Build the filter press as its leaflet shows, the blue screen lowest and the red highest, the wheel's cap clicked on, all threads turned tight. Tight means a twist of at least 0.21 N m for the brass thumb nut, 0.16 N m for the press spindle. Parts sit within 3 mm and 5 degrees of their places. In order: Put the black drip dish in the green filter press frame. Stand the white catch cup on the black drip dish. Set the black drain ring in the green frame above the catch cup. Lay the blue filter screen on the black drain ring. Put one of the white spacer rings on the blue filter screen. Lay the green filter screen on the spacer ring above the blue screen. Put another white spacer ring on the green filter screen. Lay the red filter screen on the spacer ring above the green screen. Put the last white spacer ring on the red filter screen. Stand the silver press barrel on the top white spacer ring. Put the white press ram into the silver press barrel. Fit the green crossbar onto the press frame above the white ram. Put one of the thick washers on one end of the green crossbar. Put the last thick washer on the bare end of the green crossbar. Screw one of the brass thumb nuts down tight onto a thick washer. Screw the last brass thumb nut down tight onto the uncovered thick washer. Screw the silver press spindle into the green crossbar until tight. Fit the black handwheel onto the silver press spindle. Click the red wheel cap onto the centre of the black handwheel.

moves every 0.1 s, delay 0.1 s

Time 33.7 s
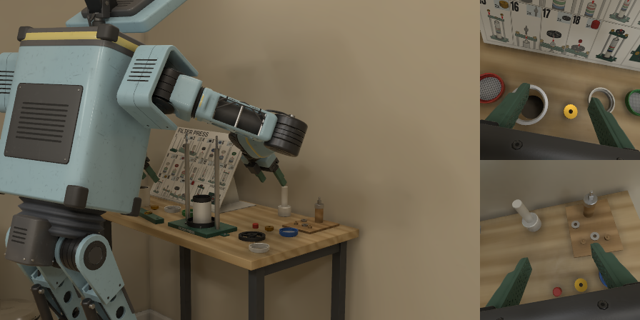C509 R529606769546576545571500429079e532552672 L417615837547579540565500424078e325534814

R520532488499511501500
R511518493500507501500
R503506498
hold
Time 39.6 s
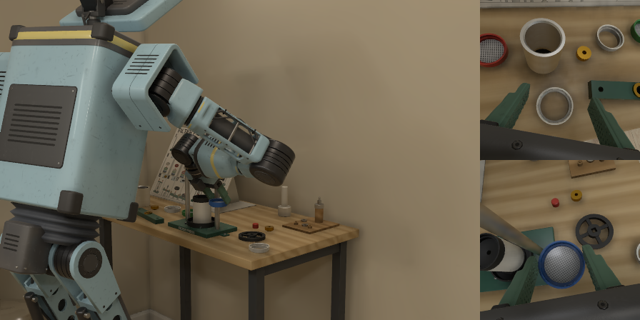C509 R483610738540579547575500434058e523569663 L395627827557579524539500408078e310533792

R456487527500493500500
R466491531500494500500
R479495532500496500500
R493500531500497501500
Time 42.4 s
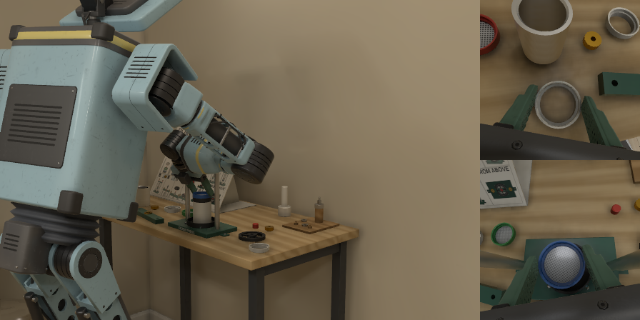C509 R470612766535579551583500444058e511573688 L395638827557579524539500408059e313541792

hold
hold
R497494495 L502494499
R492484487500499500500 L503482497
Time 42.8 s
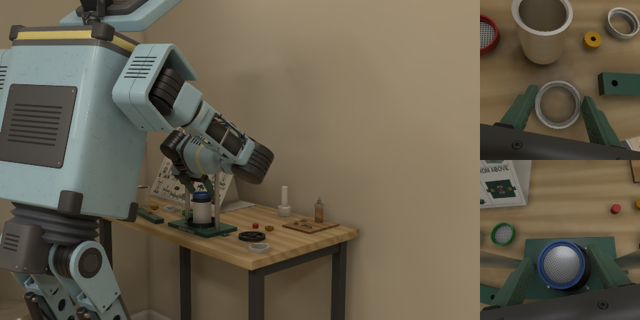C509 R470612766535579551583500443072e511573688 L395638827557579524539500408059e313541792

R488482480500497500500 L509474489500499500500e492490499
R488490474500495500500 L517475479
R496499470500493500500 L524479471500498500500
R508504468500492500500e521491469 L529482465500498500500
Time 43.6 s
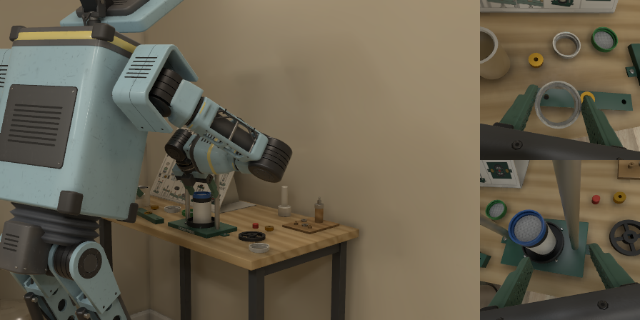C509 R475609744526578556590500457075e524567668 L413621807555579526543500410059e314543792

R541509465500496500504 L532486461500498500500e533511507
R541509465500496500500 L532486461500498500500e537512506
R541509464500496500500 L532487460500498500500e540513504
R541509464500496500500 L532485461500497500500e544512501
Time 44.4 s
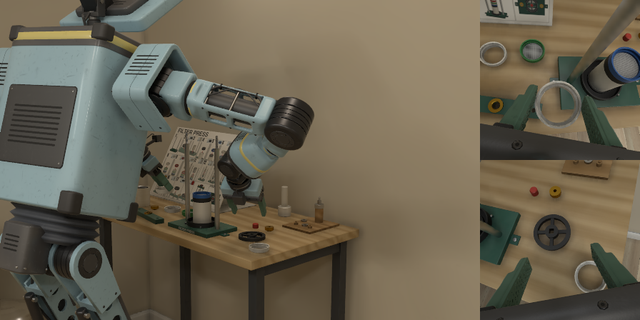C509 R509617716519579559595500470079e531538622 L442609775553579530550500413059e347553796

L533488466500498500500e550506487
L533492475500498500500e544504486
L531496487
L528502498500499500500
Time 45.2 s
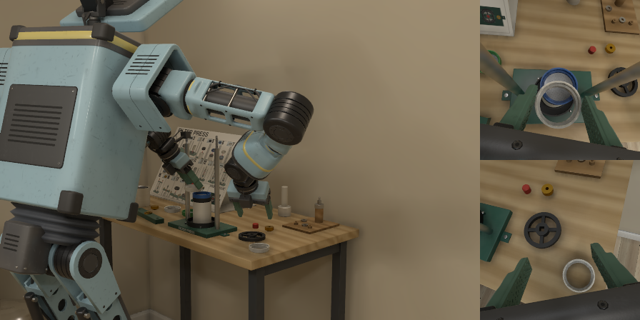C509 R512617714518579559596500471079e530536620 L465605761551579533553500415059e376557789

hold
L506500504
L512501507
L514502508
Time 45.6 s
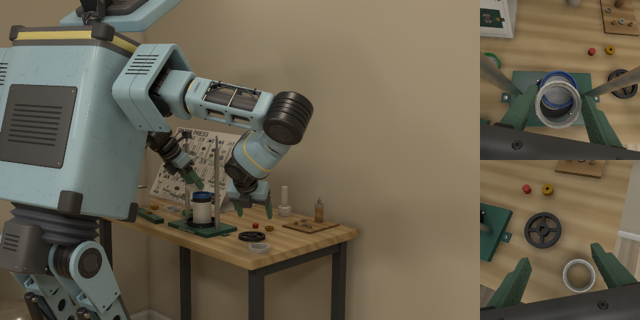C509 R512617714518579559596500471079e530536620 L467605762552579533553500415059e376557789

L512502507
L508503504
L504505502
L501506501
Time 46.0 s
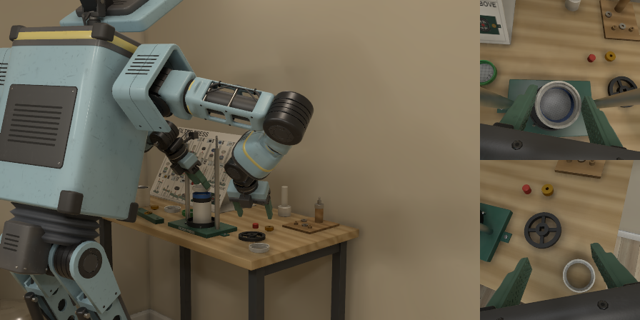C509 R512617714518579559596500471079e531536620 L471606765552579533553500415059e378556788

L501505500
L500506500
L500507500
L500505501
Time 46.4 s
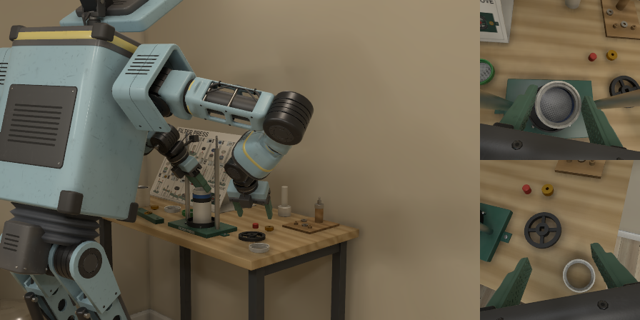C509 R512617714518579559596500471079e531536620 L472609765552579533553500415059e378558788

hold
hold
L500500500500500500513
hold
hold
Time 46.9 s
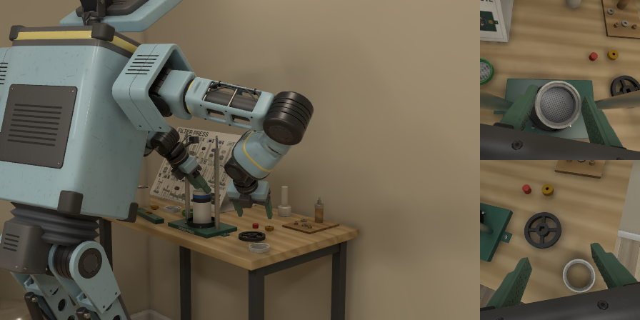C509 R512617714518579559596500471079e530536620 L472609765552579533553500415061e378558787

hold
L498499499
L492491496e498494504
L484483493500499500500
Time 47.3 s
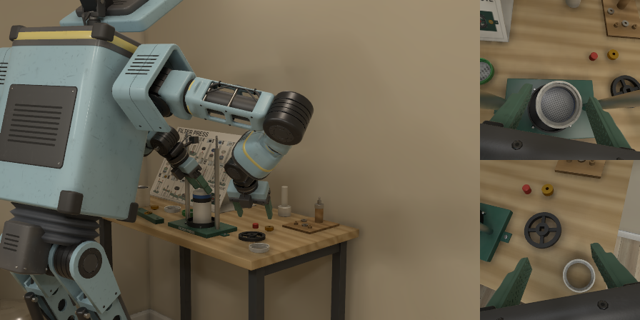C509 R512617714518579559596500471079e530536620 L471609765552579533553500415072e378558787

L479486491500498500500
L477496494500498500500
L475504503
L473507513500501500503
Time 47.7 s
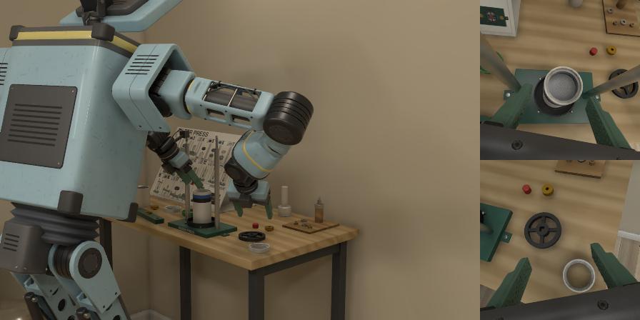C509 R512617714518579559596500471079e530536620 L463605762551579534555500416072e374557790

L471510526500504500500e460493515
L472511536500506500504e453487517
L476511542500507500500
L481512544500507501500
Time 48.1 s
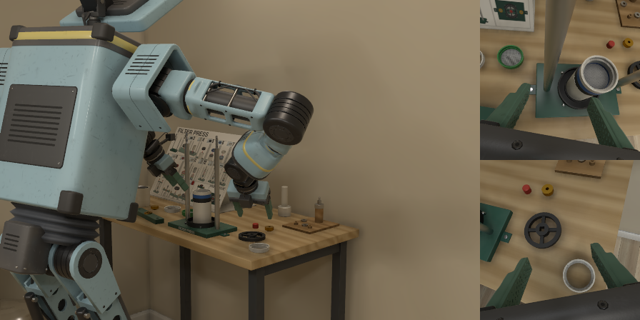C509 R512617714518579559596500471079e530536620 L451608771553579531551500414076e357555795

L490513545500507500500
L499514544500506500503
L511515542500504500500e501491503
L521515539500503500500e516493502
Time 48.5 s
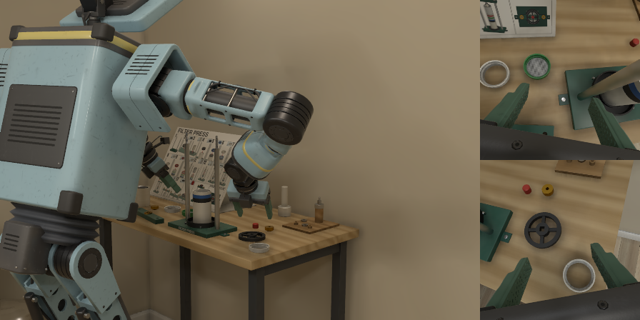C509 R512617714518579559596500471079e530536620 L445614790556579526542500409079e344551797

L528516533e525499499
R500500500 L528518528e528504496
L521521518
L511522509
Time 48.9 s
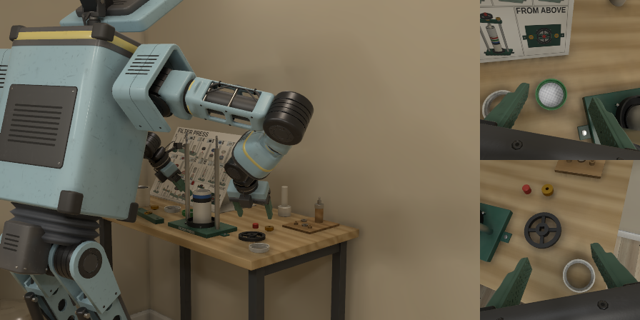C509 R512617714518579559596500471079e531536620 L455621805556579524539500408079e353549797

L504515503500500500500
hold
hold
hold
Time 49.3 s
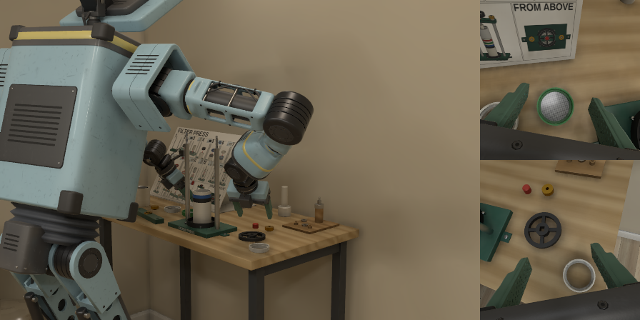C509 R512617714518579559596500471079e530536620 L458627808556579524539500408079e357553796

L500510500
L500519500
L500522500
L501518500
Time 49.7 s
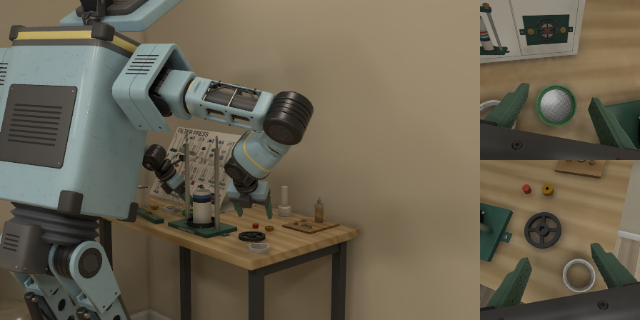C509 R512617714518579559596500471079e530536620 L458632808556579524539500408079e358555795

L500513500
L500509500
L500504500
hold
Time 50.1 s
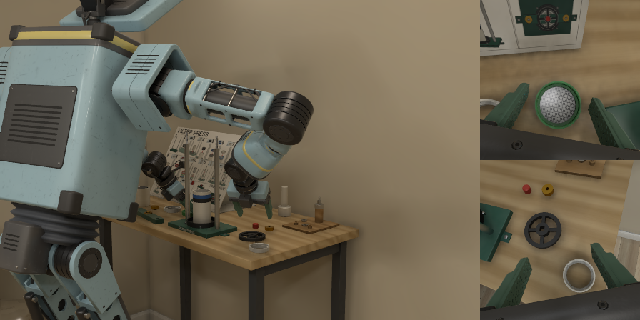C509 R512617714518579559596500471079e530536620 L458638808556579524539500408079e359559793

hold
L500500500500500500460
L500500500500500500460
L500500500500500500460
L500500500500500500460
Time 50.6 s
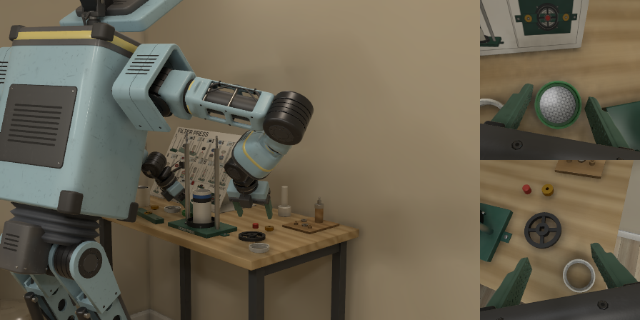C509 R512617714518579559596500471079e530536620 L458638808556579524539500408063e359559793

L500500500500500500490
L500500500500500500490
R501502499 L500498499500500500490
R504511492500498500500 L498486498e496489506
R507520484500497500500 L495472495
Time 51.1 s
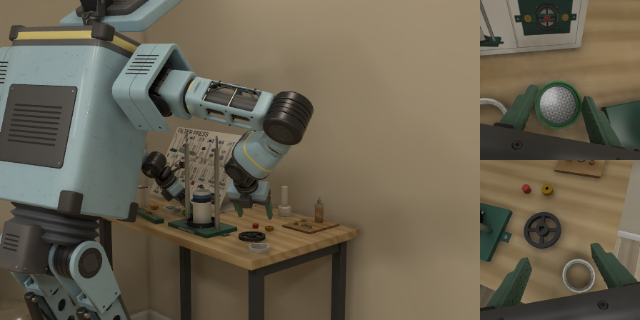C509 R512618714518579559596500471079e530536620 L458637808556579524539500408059e359559793

R507523484500497500500 L489468486500501500500
R505520488 L482471475
R502512494 L476474467e476492505
L475475461500499500500e478495503
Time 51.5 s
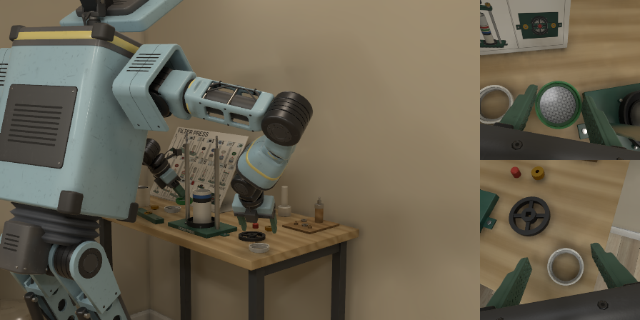C509 R515627708516579559597500475079e530536618 L452624800557579524539500408059e352553796

L479476456500498500500e486500501
L485477452499497500500e497504499
R501500500 L495477451499495501500e512506497
L505477451500495501500e528508495
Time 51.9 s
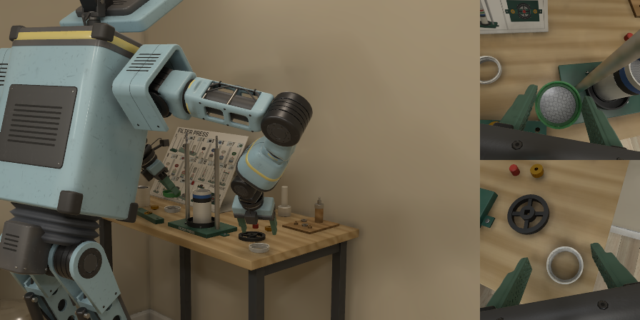C509 R515627708516579559597500475079e530536618 L445613781556579526542500409059e345553796

L515477454500494500500e542509492
L523478459500494500500e549508489
L528482469500494500500e548504487
L530489481500495500500
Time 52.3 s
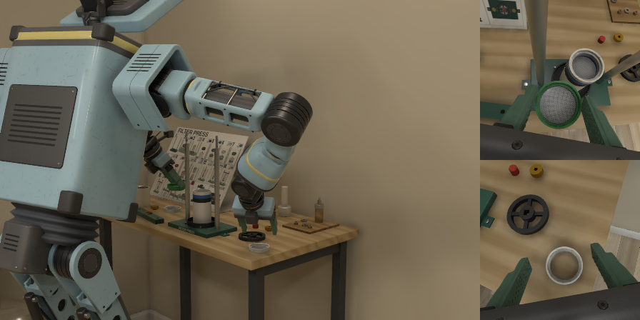C509 R515627708516579559597500475079e530536618 L453603762553579530550500413059e361556794

L529497495
L526501504500499500500
L516502505
hold
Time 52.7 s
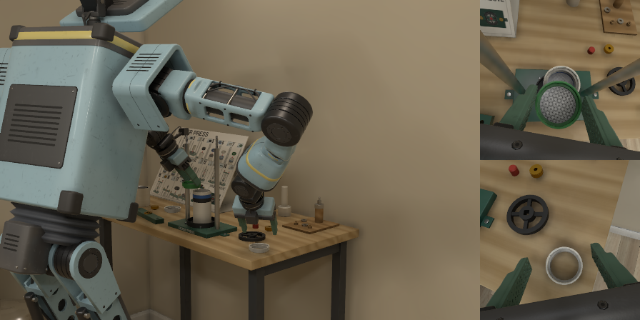C509 R515627708516579559597500475079e530536618 L465602761552579532553500415059e375556790

hold
hold
R500510500 L507500503
R500519501 L513501507
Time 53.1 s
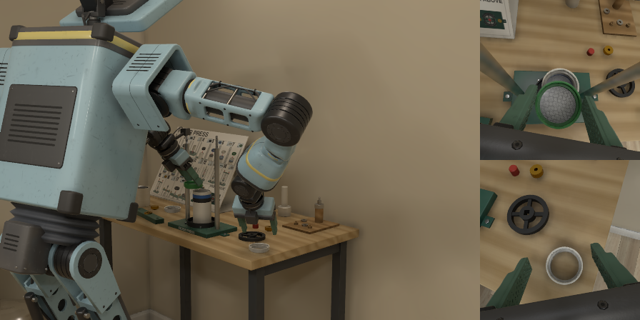C509 R515628708516579559597500475079e530536618 L465603761552579532553500415059e375556789

R500522501 L514502508
R500518500 L512502507
R499513500 L508503504
R500509500500500500460 L505505502
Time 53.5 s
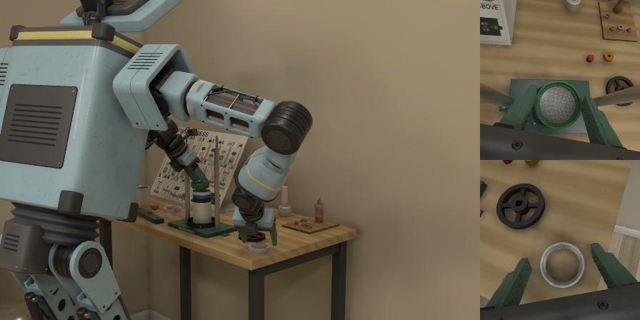C509 R515636708516579559597500475079e530541621 L471603765552579532553500415059e378556789

R500505500500500500460 L502506501
R500502499500500500460 L501505501
R500500500500500500460 L500505501
R500500500500500500490 L500507500
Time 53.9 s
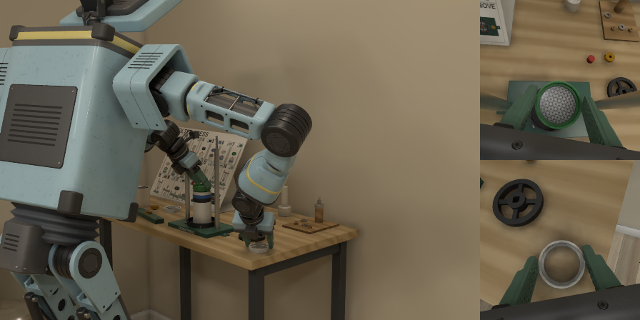C509 R515638708515579559597500475058e530543622 L472606765552579532553500415059e378557788

R501500500500500500490
R501500500500500500490 L500502500
hold
hold
hold
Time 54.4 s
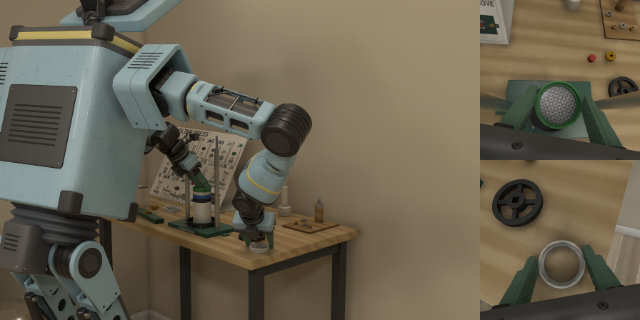C509 R515638708515579559597500475058e530543622 L472607765552579532553500415059e378558788

hold
L500501500500500500513
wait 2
L500500500
R498492501 L495495498
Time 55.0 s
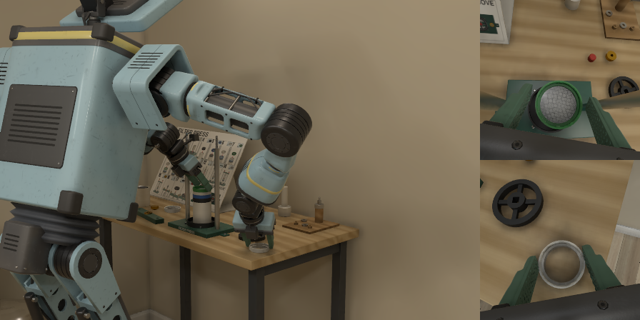C509 R515638708515579559597500475058e530543622 L472607765552579532553500415072e378558788

R496479503 L486486494e495492507
R490471509500502500500 L478483492500501500500
R480471518500504500500 L472491493500502500500
R471473526500505500500 L469500501500503500500
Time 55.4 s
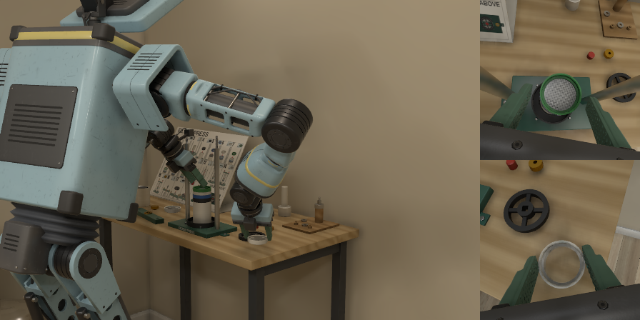C509 R513631709516579559596500474058e530540621 L467603763552579532553500415072e375556790

R466476531500506500500 L469505511500504500500
R464477533500507500500 L470506523500504500500
R463478534500507500500e503531546 L469507534500504500500e452488514
R463478534500507500500 L469507541500504500500e448483513
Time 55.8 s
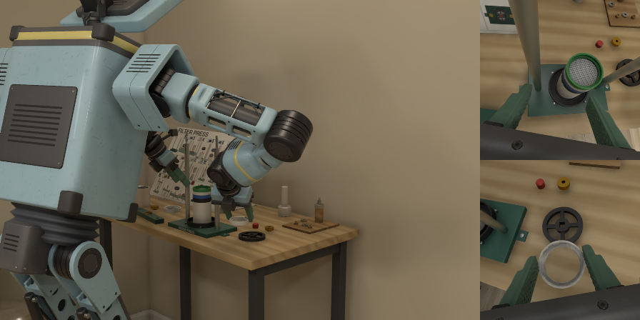C509 R499620721521579558594500465058e531549631 L453604767554579530548500412072e361556794

R464478533500507500500 L471506544500504500500
R464478533500507500500 L473506546499504501503
R464477533500507500500 L475505547500504500500
R464478533500507500500 L475505547500503500500e462482501
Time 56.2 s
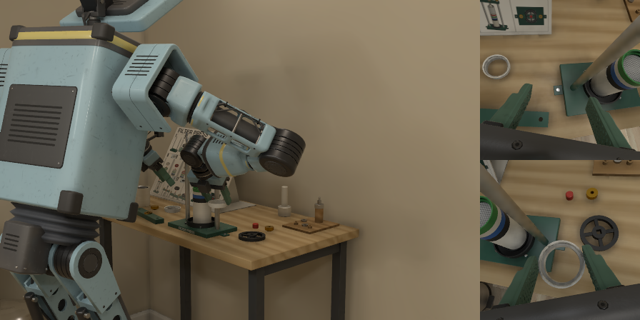C509 R483610735527579556590501456058e528562655 L440607784555579526543500410075e339549797

R464478533500507500500 L475506547500502500500e468482500
R469481532500506500500 L476505548500502500500e472484498
R479486531500505499500 L475505547e476486497
R491494528500504500500 L476505547500501500500e480487497
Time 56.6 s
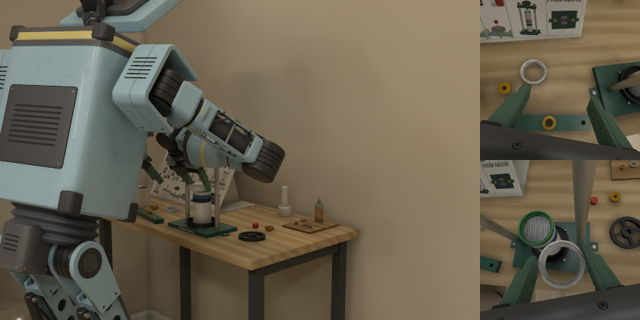C509 R467600748532579553585501447058e516571682 L428609804556579524539500408075e324542796

R503500526 L476507547e485489498
R508502520 L476507548500499500503e490490499
L476506548
R501500502 L477506548500498500500
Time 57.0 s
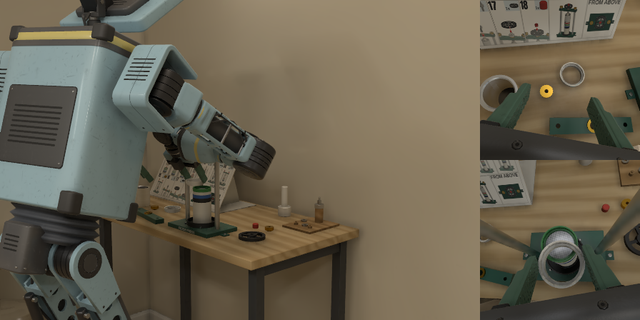C509 R466599759534579551583501444058e512571691 L417612824557579523539500408078e318537795

L477507548500498500500
L477508549500498500500
L477508549501498500500
L479509546501498500500
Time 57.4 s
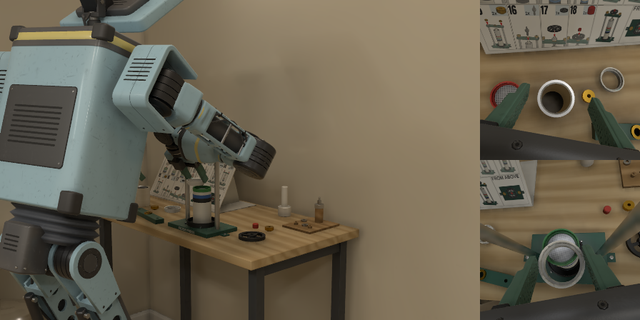C509 R466599760534579552583501444058e512570690 L406615845556579525542499409078e317536795

L482509542
L488509532500500501500
L496510519500502501500
L503515507500503500500
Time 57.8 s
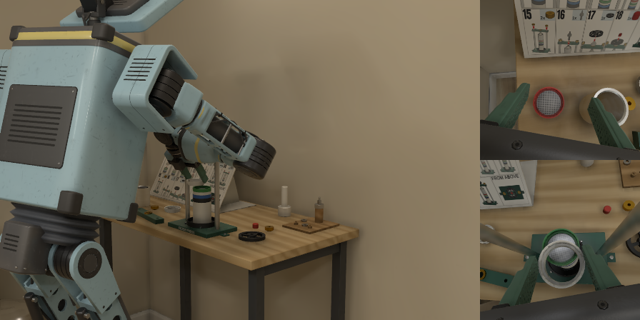C509 R466599760534579552583501444058e512570690 L397619862555579526543500410078e321542796

L504523501501503500500
L503522499
hold
L500502500500500500500
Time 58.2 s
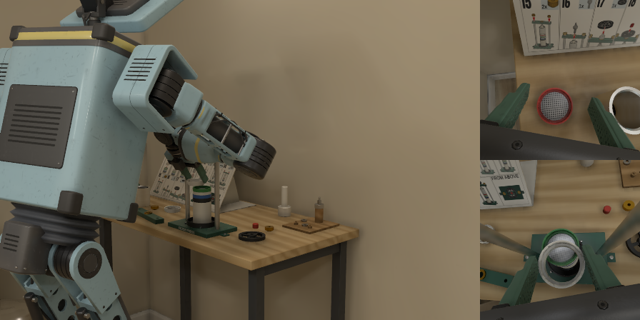C509 R466599760534579552583501444058e512570690 L398627864556579524539500408078e327549795

L500500500
hold
hold
R504501506 L500510500
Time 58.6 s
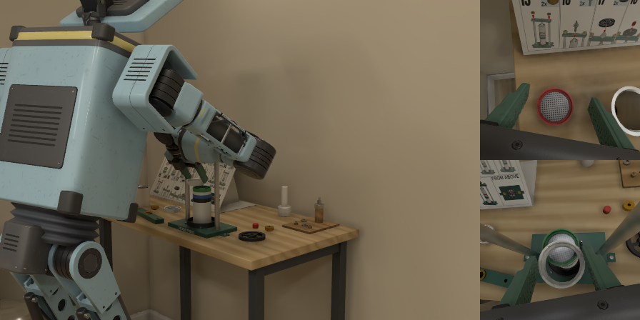C509 R466599760534579552583501444058e512570690 L398627864556579524539500408078e327549795

R508501511 L500519500
R509502512 L500522500
R508502510 L500518501
R506504507 L500514500
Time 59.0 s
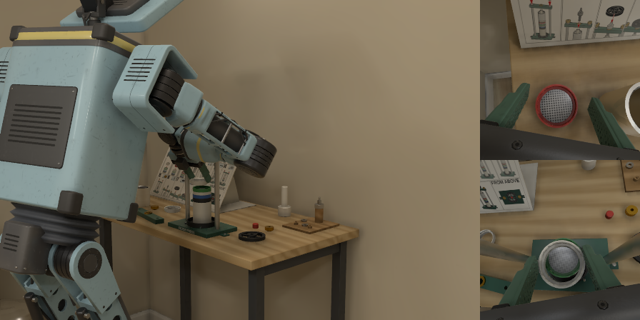C509 R469600764534579551583501444058e512569691 L398634864556579524539500408078e330553794

R503506504 L500509499500500500460
R501506502 L500504500500500500460
R501505501 L500501500500500500460
R500506500 L500500500500500500460
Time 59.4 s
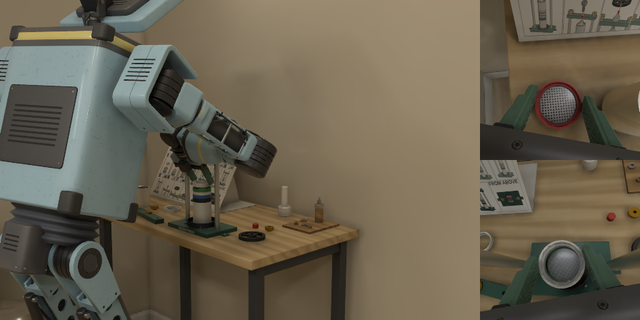C509 R470602766534579552583501444058e513570691 L398638864556579524539500408059e333556794

R500507500 L500500500500500500490
R500505500 L500500500500500500490
L500500500500500500490
hold
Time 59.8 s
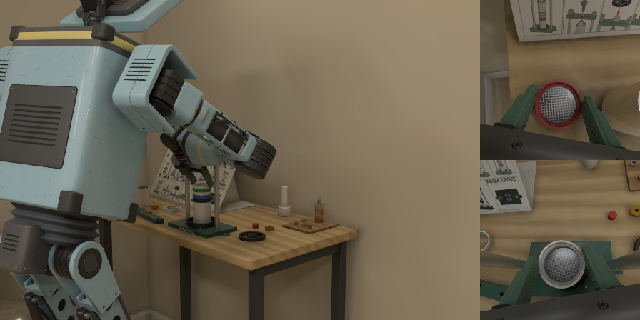C509 R470604766534578552583501444058e512570690 L398638864556579524539500408058e333556794

hold
hold
hold
R500501500500500500514
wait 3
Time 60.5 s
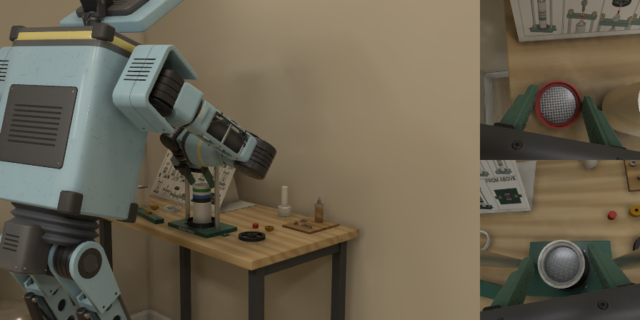C509 R470605766535578552583500444072e512570690 L398638864556579524539500408058e333556794

R498492497 L500491499
R493479492499500500500 L498475498500499500500
R491466492499500501500 L494462494500498500500e473466506
R493458497498500502500 L490459486500496500500
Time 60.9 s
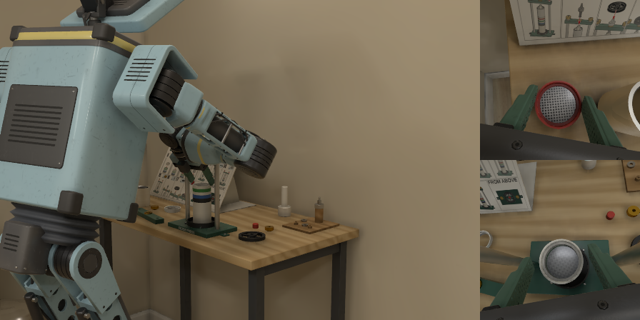C509 R469601764534579551583500444072e512569691 L398633864556579525540501408058e329553794

R500457504497501502500e503476520 L492462477500495500500
R509463511496504502500e507466520 L499468468499496500500
R519471517496508503500e510460517 L508474461499497500500
R529479522496512504500e512456514 L515479456
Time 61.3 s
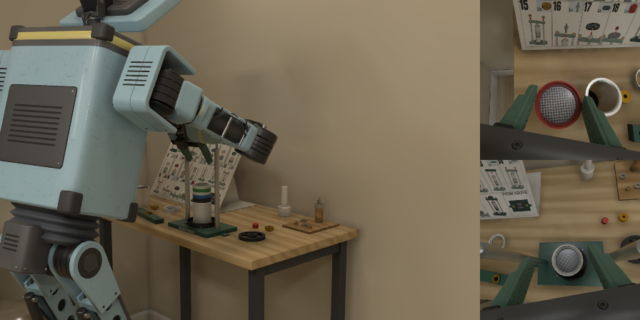C509 R469584765534581547581500442072e514559699 L396617854554579528545501411059e316536794

R537490522495514504500e513460507 L520483452499499500500
R543500519496514504500e510475499 L523484452500498500500
R546510513497513504500 L525485453
R547520507498511504500 L525488452499498500500
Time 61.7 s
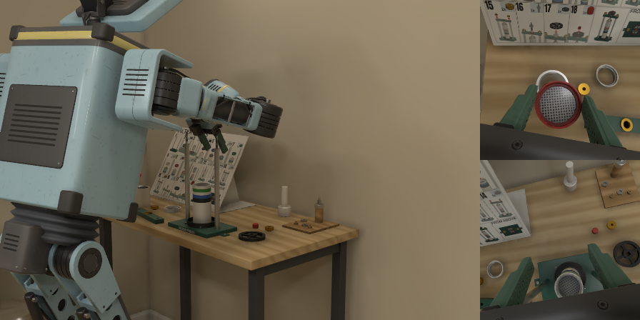C509 R484578775537586535569500427072e518544702 L405608835553579529548500412059e311530793

R547525504498509503500 L526489453499497499500
R547527502499507502500 L527490453500497499500
R546528501499506502500 L527491454500497500500
R546528500499505501500 L527492454500496500500
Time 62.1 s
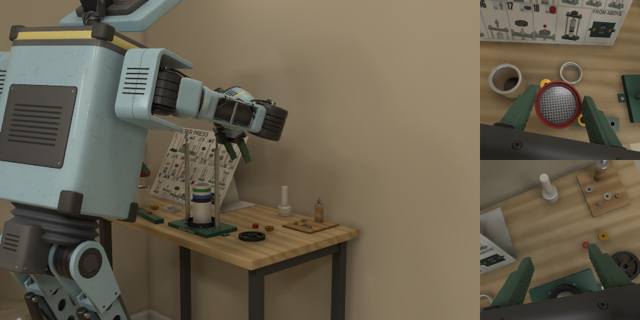C509 R504588778537589526558500418072e521546696 L417604815553579531551500414059e315534795

R546529499500504500500e503512487 L528493454500496500500e536511508
R545529499 L529494454500496500500e542511507
R542527499501502500500 L529494454500496500500e547512505
R536523500 L529494454500495500500e551513502
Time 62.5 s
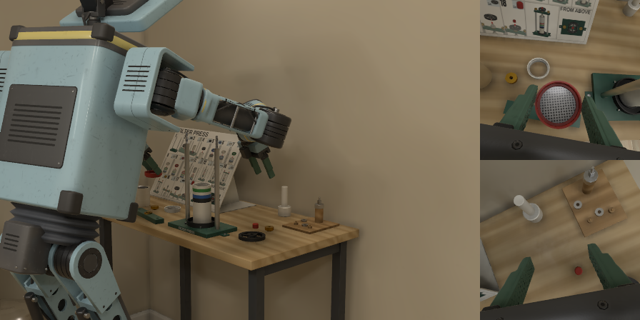C509 R524601779538590523553499415072e523550691 L429600796551579534556500417059e330539798

R524517499500501499500 L529494455500495500500e555513498
R510507500500500499500 L530494455500495500500e558513494
L530495455500495500500e560513489
R499500500 L531496456500495500500e560512484
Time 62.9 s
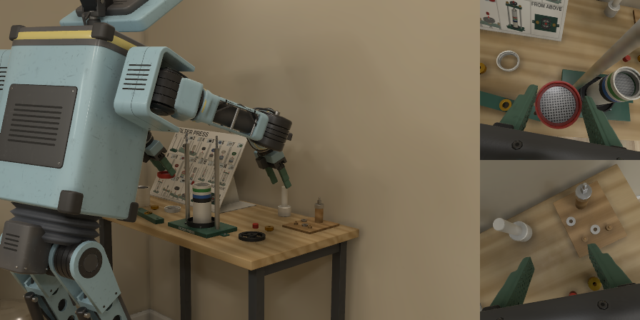C509 R535608779539590522551499414072e523552690 L443597777548579538562500421059e353544799

L533496461500495500500e557510480
L534499469500495500500e550508478
L532502482500497500500
L528503496500498500500
